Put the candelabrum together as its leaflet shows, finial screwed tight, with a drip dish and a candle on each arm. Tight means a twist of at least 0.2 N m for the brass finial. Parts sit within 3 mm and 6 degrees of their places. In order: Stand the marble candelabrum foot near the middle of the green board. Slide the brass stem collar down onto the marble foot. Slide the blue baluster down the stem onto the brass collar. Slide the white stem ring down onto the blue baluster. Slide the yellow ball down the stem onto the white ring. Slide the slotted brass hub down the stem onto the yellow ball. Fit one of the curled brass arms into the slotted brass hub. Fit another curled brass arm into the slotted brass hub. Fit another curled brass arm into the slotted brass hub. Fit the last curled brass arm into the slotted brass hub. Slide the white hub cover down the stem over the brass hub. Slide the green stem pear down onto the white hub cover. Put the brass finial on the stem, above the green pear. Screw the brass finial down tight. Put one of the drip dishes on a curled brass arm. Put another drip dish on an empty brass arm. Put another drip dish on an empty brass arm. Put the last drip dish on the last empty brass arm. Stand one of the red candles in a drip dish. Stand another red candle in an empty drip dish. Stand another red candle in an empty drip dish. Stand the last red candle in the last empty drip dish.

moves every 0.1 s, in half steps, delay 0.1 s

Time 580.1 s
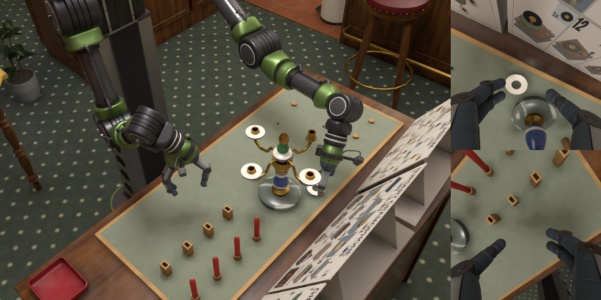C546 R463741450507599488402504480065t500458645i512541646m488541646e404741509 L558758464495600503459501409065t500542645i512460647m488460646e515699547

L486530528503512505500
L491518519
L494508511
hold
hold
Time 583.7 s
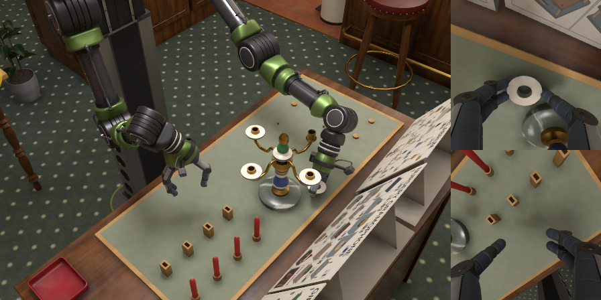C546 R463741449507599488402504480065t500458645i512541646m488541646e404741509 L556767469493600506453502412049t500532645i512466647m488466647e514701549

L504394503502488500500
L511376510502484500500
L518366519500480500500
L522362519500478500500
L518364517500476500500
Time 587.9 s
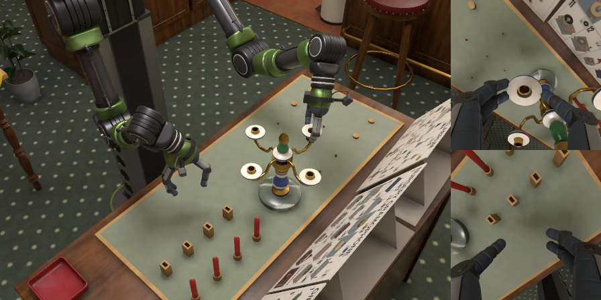C546 R463741449507599488402504480065t500458645i512541646m488541646e404740509 L550722481493600504490503401049t500532645i512466647m488466647e510711555

L500520502
L500518502
L498514502t500491498i500507499m500510498
L498508502t500497500i500502500m500504500
Lt500501500i500499500m500499500
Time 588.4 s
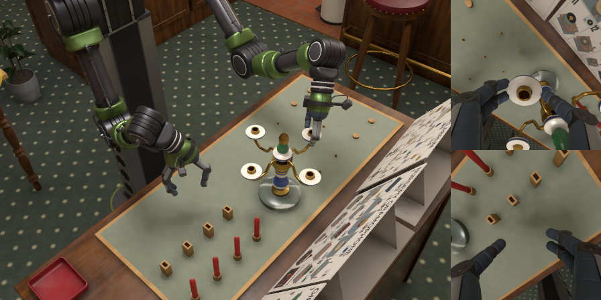C546 R463741449507599488402504480065t500458645i512541646m488541646e404740509 L550726481493600504490503401049t500532645i512466647m488466647e509712556

Lt500502500i500498500m500498500
Lt500503500i500497500m500497500
Li500497500m500497500
Lt500502500
Lt500503500i500500499m500499500
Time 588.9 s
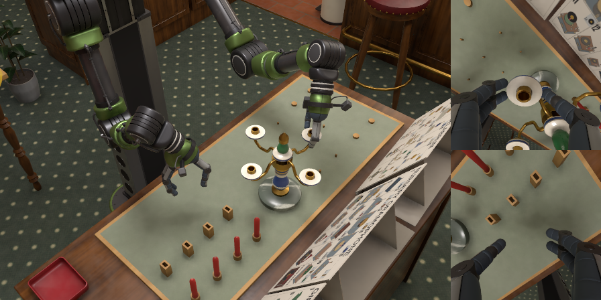C546 R463741449507599488402504480065t500458645i512541646m488541646e404740509 L550726481493600504490503401057t500536645i512462647m488462647e509713556

Li500501500
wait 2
R499500496498498500500 L499490504t500504500i500497500m500497500
R498500486492498497500t500505500i500496500m500496500 L499478504
R496502469484494496500t500512500i500488500m500488500 L501462508
R496506455478492495500t500512500i500488500m500488500 L504452517500498500500
R495510435469488492500t500512500i500488500m500488500 L507452537498494500500
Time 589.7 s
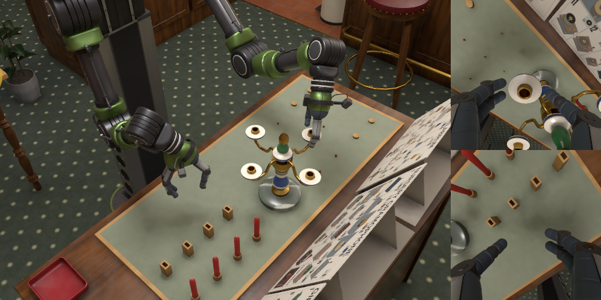C546 R463742446508598483403504478051t500466645i512534647m488534646e403741509 L550723482493600504490503401064t500541645i512460646m488460647e510711555

R493512420463486489500t500504500i500497500m500496500 L512460560498492498500
R493512408457486488500t500509498i500493499m500493499 L518478589498488498500
R493514404454484485500t500502500i500497500m500497500 L520496612498486498500
R493514404454484485500t500504501i500495500m500496500 L522516626498482498500
R493514404452484483500t500505499i500495499m500495499 L524530633499480496500
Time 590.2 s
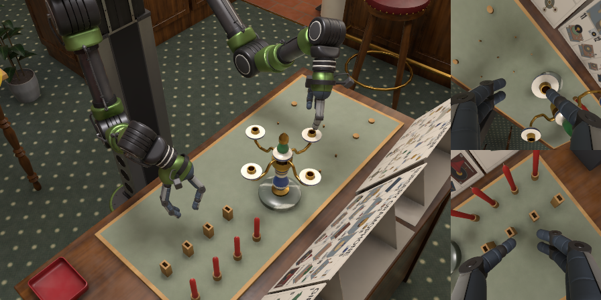C546 R462745428519590460406505467031t500476645i512524646m488524646e400741510 L553717496494600501497501400065t500541645i512460646m488460647e511717564

R495514404452486483500t500519493i500485495m500485495 L523542635501480496500
R496514402452486481500t500504499i500497499m500497499 L524548633501480496500
R495516404454486481500t500494503i500503502m500503502 L522554630501482496500
R497516405454488481500 L520558630501482496500
R503516408454488479500t500494502 L518560628501482496500
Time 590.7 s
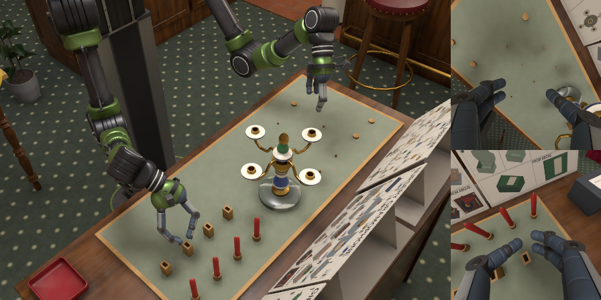C546 R462747407534569436411503455021t500481645i512519646m488519646e397742509 L559726523497600500511500401065t500541645i512460646m488460647e506730581

R506516412454490479500 L519558626500480498500
R514516419456490480500 L516554615500482498500
R516516428460492480500 L514548603500484498500
R518514444466494483500 L511538580503488496500
R516512460474496486500 L507530562502490498500
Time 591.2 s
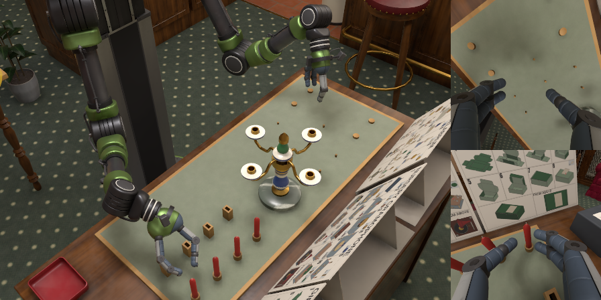C546 R464750390547542423414501448027t500478646i512521647m488521647e397740505 L562738547499600499524499403065t500541645i512460646m488460647e498737595

R512508475483498490500 L504520541
R508504485489498494500 L502512527500496498500
hold
L501500508
hold
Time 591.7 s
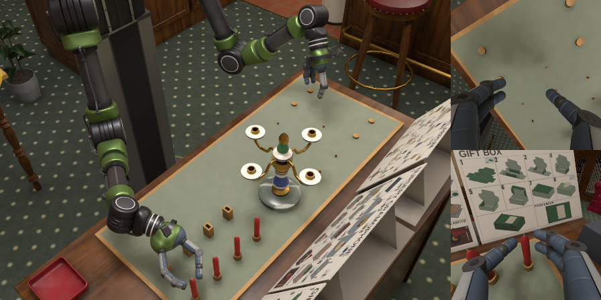C546 R467752385550531419415500447027t500478646i512521647m488521647e397740503 L563741554500600500527500404065t500541645i512460646m488460647e496738598

hold
hold
R500508500 L498500502
R500520500
R500532500
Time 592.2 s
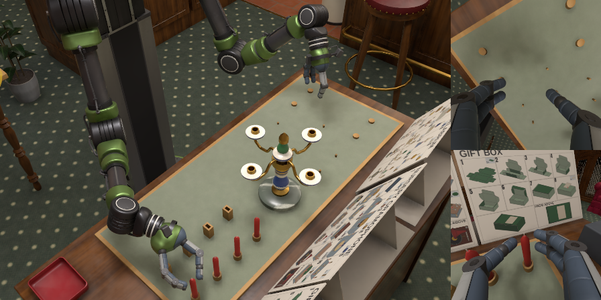C546 R467753385550531419415500447027t500478646i512521647m488521647e397740503 L563741554500600500528500404065t500541645i512460646m488460647e496739598

R500536500t500504500i500495500m500496500
R500532500t500505500m500495500
R500524502t500505500i500494500m500495500
Rt500505500i500494500m500495500
Rt500505500i500494500m500495500
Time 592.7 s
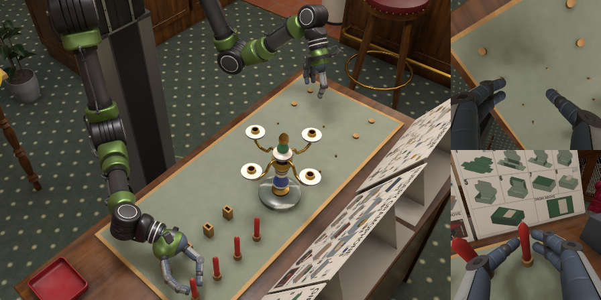C546 R467759385551531419415500447015t500483646i512515647m488516647e397740503 L563741554500600500527500404065t500541645i512460646m488460647e496739598

Rt500505500i500494500m500495500
Rt500500499i500499500m500495500
Rt500502499i500497499m500499499
Rt500507497i500494497m500496498
Rt500511496i500492496m500494497
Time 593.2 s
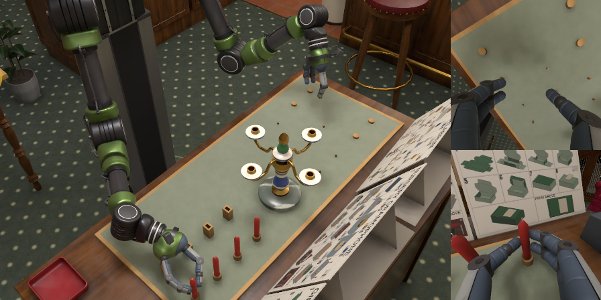C546 R467759385550531419415500447011t500485645i512513647m488513647e397740503 L563741554500600500527500404065t500541645i512460646m488460647e496739598

Rt500513495i500491496m500492497
Rt500512496
R498494500t500511496i500490497
R498484500
R498470500
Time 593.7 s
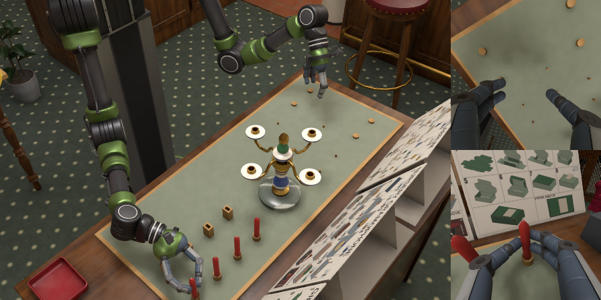C546 R467759385550531420415500447009t500486645i512513647m488513646e397740503 L563741554500600500527500404065t500541645i512460646m488460647e496739598

R501454504
R504442513500498498500
R510430526500494498500
R518418541500490498500
R526408558500484500500
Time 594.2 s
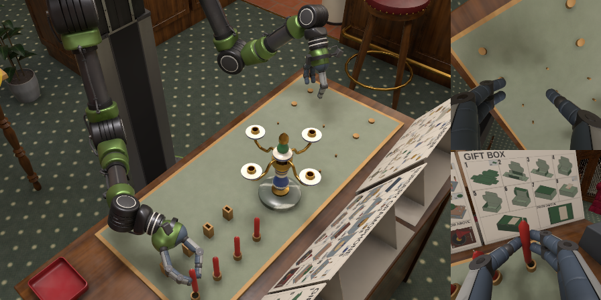C546 R469747388553531421417501445009t500486645i512512647m488513646e397740504 L563741554500600500527500404065t500541645i512460646m488460647e496739598

R532404573500480500500
R539404584498476500500
R542406589498474500500
R546410591498472500500
R550414592500472500500
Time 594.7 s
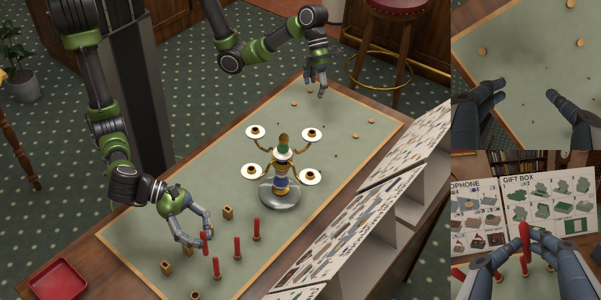C546 R477728404564531430426500432009t500486645i512512647m488513646e398741506 L563741554500600500527500404065t500541645i512460646m488460647e496739598

R553418594500470498500
R555422595500468498500
R557426597500468498500
R559430599498468500500
R560438603500468500500
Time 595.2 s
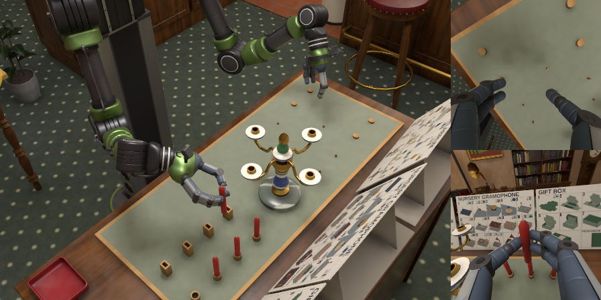C546 R489712424578530445442500418009t500486645i512512647m488513646e401740506 L563741554500600500527500404065t500541645i512460646m488460647e496739598

R560448605500468500500
R556462601500470500500
R552476590500472500500
R542488577500478500500
R532496559500482500500
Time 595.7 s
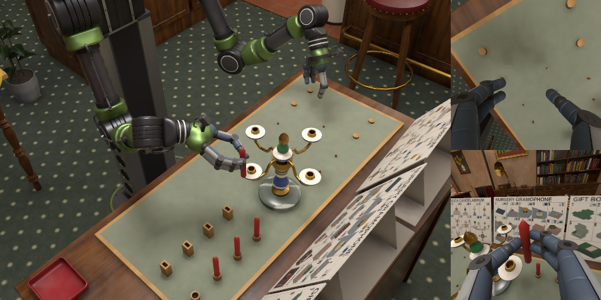C546 R501705443587531462460500409009t500486645i512512647m488513646e406739506 L564742554500600500527500404065t500541645i512460646m488460647e496739598

R522500544500488500500
R514502528500492500500
R508500517
hold
hold
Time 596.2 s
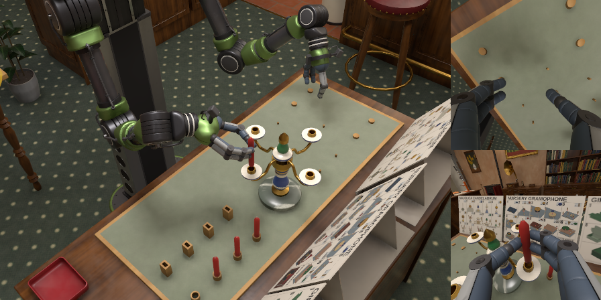C546 R504705449589531466465500406009t500486645i512512647m488513646e407740507 L563742554500600500527500404065t500541645i512460646m488460647e496739598

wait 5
R496504499
R496510499
R496516499
R496520499
R498520502
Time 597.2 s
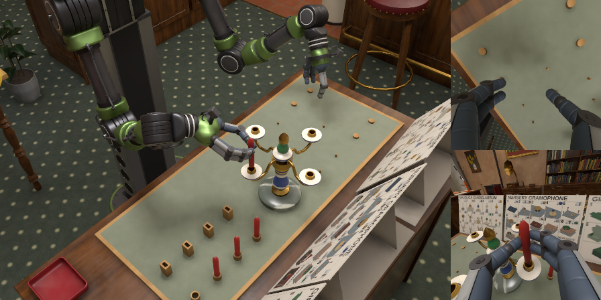C546 R504707449589531467465500406009t500486645i512512647m488513646e406740508 L563742554500600500527500404065t500541645i512460646m488460647e496739598

R498518502
R498514502
R498510502500500502500
hold
hold
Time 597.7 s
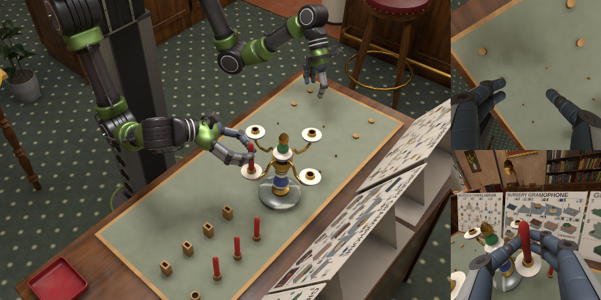C546 R504711449589531467465500406009t500486645i512512647m488513646e405740509 L563741554500600500527500404065t500541645i512460646m488460647e496739598

hold
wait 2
R498504502
R498508502
R498516502
R498518500t500510496i500489495m500492497
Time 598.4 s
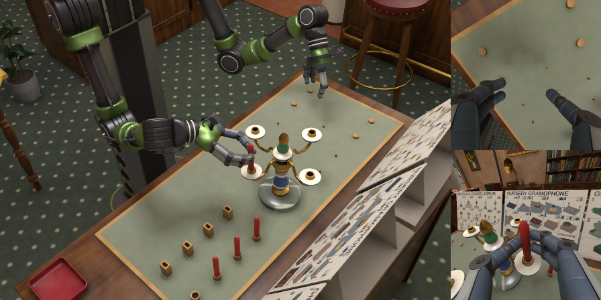C546 R504712449589532467465500406009t500486645i512512647m488513646e404741510 L564742554500600500527500404065t500541645i512460646m488460647e496739598

R498518500
R498512500t500507498i500492497m500494498
R498506502t500503499i500498499m500498499
R498502502t500499500i500501500m500501500
Rt500498500i500502500m500502500
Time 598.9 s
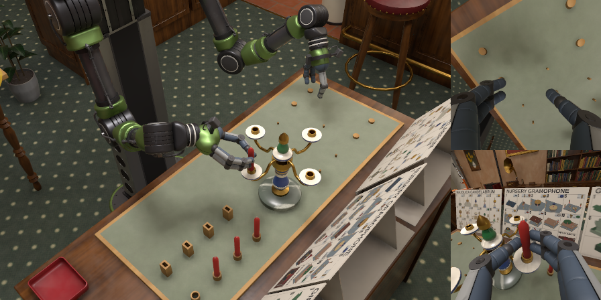C546 R504715449589532467465500406011t500485646i512513647m488513647e404741511 L563741554500600500527500404065t500541645i512460646m488460647e496739598

Rt500497500i500503500m500503500
Ri500503500m500503500
Ri500503500
Ri500503500
Ri500501500m500501500
hold
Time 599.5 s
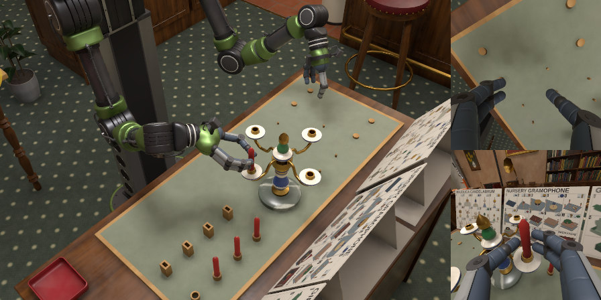C546 R504715449589532467465500406018t500482646i512518647m488517647e404741511 L563741554500600500527500404065t500541645i512460646m488460647e496739598

hold
R489496505t500495500i500504500m500504500
R481492507
R464486513
R453482516m500502500
R444488508500504498500
R442500496500508498500
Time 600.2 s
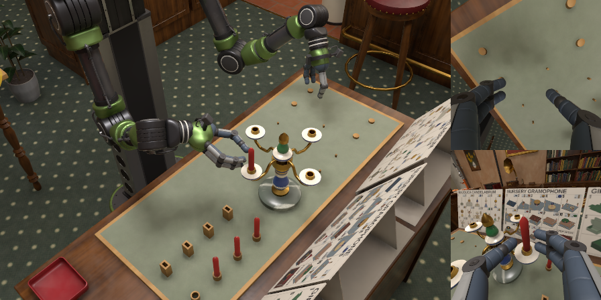C546 R498713451589532466464500407027t500477646i512522647m488521647e401742513 L563741554500600500527500404065t500541645i512460646m488460647e496739598

R443520474500516498500
R446538452500522500500
R449556430500530500500
R451568416500534500500
R455576407500538500500
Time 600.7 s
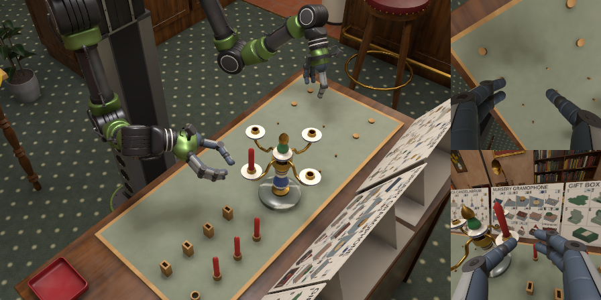C546 R487721441583531453450500413027t500477646i512522647m488522647e395744519 L563741554500600500527500404065t500541645i512460646m488460647e496739598

R457580401500540500500
R462582398500540500500
R466584396498540500500
R474584395498538500500
R482580396500538502500
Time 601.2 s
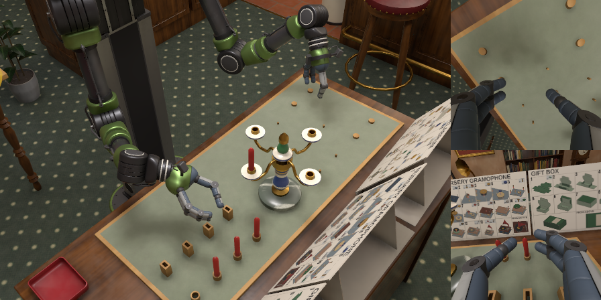C546 R479738419567531432429500430027t500477646i512522647m488522647e394744520 L563741554500600500527500404065t500541645i512460646m488460647e496739598

R495570404500534502500
R506560416500528500500
R512546433500522500500
R513532449500516500500
R511520467500510500500
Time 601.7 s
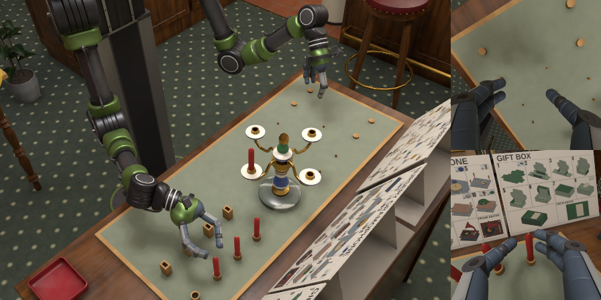C546 R479750402553531421417500444027t500477646i512522647m488522647e397742513 L564742554500600500527500404065t500541645i512460646m488460647e496739598

R507512481500506500500
hold
hold
R500498500
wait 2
R500508500
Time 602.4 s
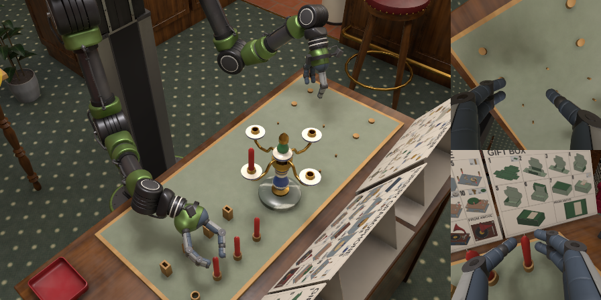C546 R481752399551531420415500447027t500477646i512522647m488522647e398742512 L563741554500600500527500404065t500541645i512460646m488460647e496739598

R500518500
R500530500
R500536500t500505500i500494499m500496500
R498532500m500495500
R498524502t500505500i500494500m500495500
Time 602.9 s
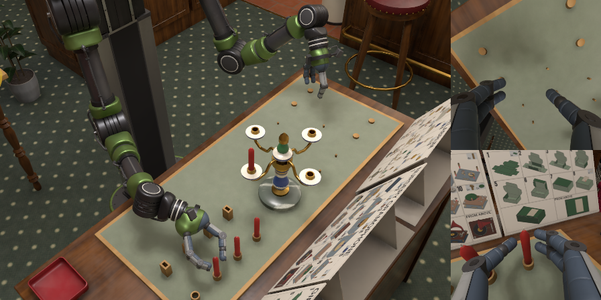C546 R481757399551531420415500447023t500479646i512519647m488520647e398742512 L563741554500600500527500404065t500541645i512460646m488460647e496739598

R498514502t500505500i500495500m500495500
Rt500505500i500495500m500495500
Rt500505500i500494500m500495500
Rt500501500i500499500m500495500
Rt500503499i500498499m500498499
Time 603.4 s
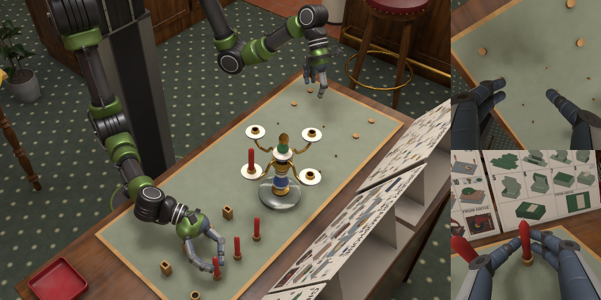C546 R481759399551531420415500447012t500485646i512513647m488514647e398742512 L563741554500600500527500404065t500541645i512460646m488460647e496739598

Rt500507497i500495498m500496498
Rt500511495i500492497m500493497
Rt500512495i500491497m500492497
R498496500
R498492502i500491496
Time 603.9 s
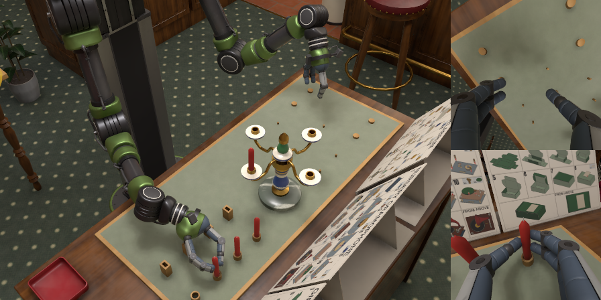C546 R481759399551531420415500447010t500486645i512513647m488513647e398742512 L563742554500600500527500404065t500541645i512460646m488460647e496739598

R498480500
R498466502
R501450506
R504438517502496500500
R509428538504490503500
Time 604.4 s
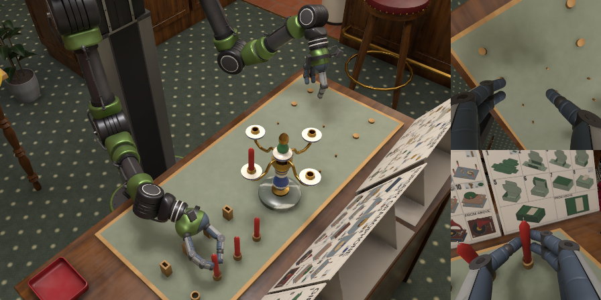C546 R481754400551531420416500446009t500486645i512513646m488513647e398742512 L563741554500600500527500404065t500541645i512460646m488460647e496739598

R514420561507484505500
R518416583509478507500
R522418602513474510500
R524420613512472512500
R528422619514470514500
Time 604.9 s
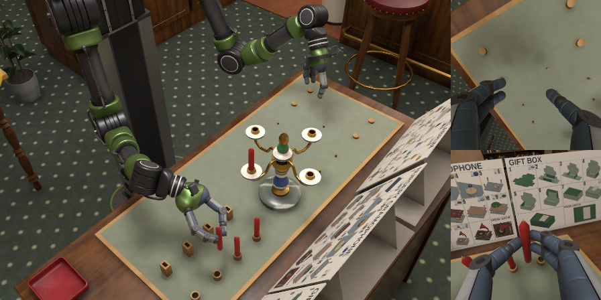C546 R485738414559538429423500436009t500486645i512513646m488513647e398743515 L563741554500600500527500404065t500541645i512460646m488460647e496739598

R529424621512468514500
R529426621512466514500
R527426621510466514500
R526426619508466511500
R528428615505464509500
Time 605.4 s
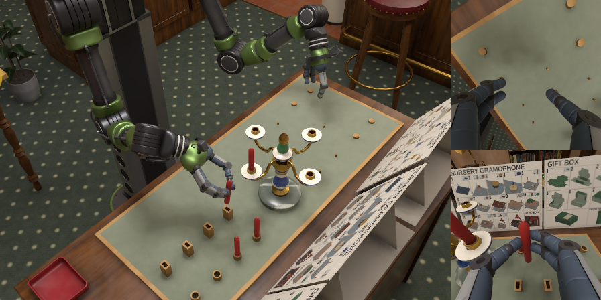C546 R491723439569550447439499421009t500486645i512513646m488513647e401742514 L564742554500600500527500404065t500541645i512460646m488460647e496739598

R535434606503464505500
R542438603498462498500t500510496m500491496
R548442604495460489500
R549448610495458481500
R546454614495458477500
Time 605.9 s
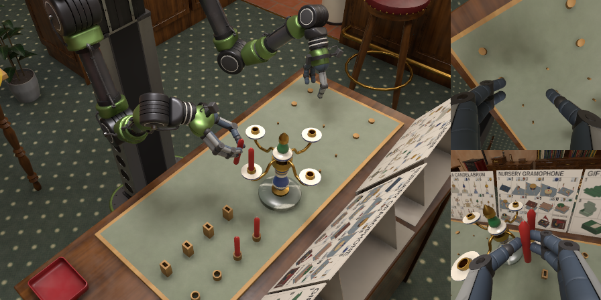C546 R499710461580549465461499408009t500486645i512513646m488513646e406741512 L564742554500600500527500404065t500541645i512460646m488460647e496739598

R539466611495462475500
R532480602495466475500
R524492584497472479500
R519500565498478484500
R512504544500484488500
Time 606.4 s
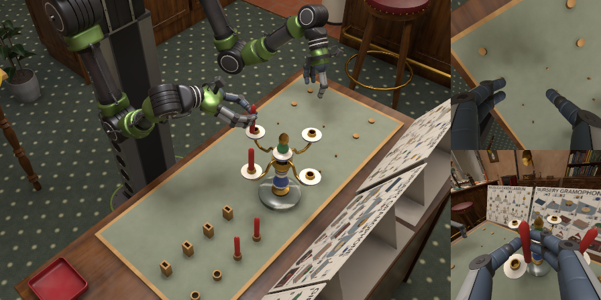C546 R508705482592535485484500401009t500486645i512513646m488513646e405742517 L564741554500600500527500404065t500541645i512460646m488460647e496739598

R508504529
R502504516501494496500
R501502510500496498500
hold
hold
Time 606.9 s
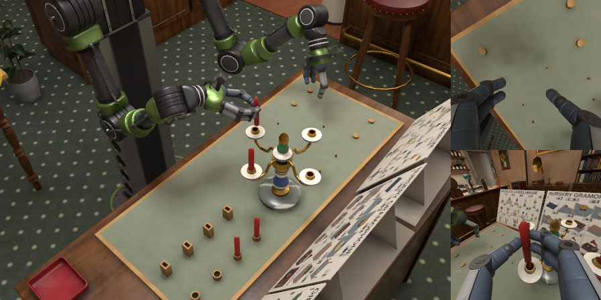C546 R509705487595531491490500400009t500486645i512513646m488513646e404742518 L564742554500600500527500404065t500541645i512460646m488460647e496739598

hold
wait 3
R494502499498500502500
R492506497
R490514497497500504500
R492520497
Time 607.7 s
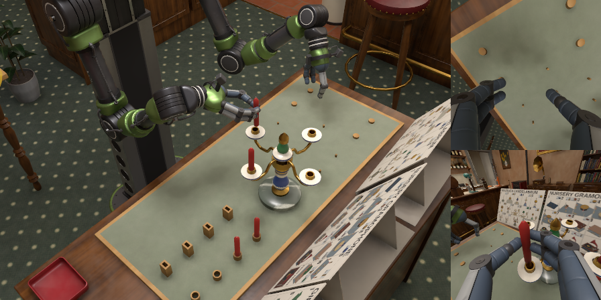C546 R509707487594532491491499400009t500486645i512513646m488513646e403743518 L564742554500600500527500404065t500541645i512460646m488460647e496739598

R494520497
R496518499
R498514500
R498512502
hold
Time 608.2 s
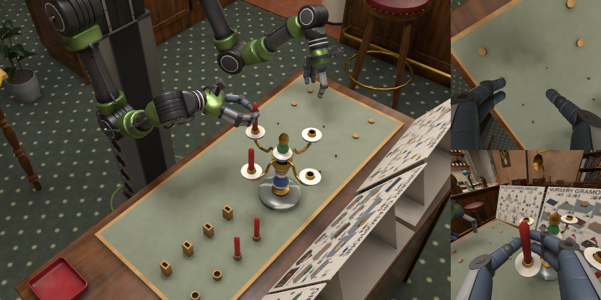C546 R508710486594533491491499400009t500486645i512513646m488513646e402743520 L564742554500600500527500404065t500541645i512460646m488460647e496739598

hold
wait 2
R498504500
R498510500
R498516500
R498518502
